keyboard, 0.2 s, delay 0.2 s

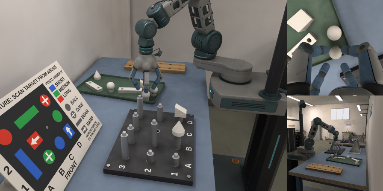R 9 496 1015, 0 100 0, 5 0 -100, 50, tips 0 -34 157, 34 0 157, 0 34 157, -34 0 157. Base. Camera 571, 0 47 88, 100 0 0

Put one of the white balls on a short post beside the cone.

> f12
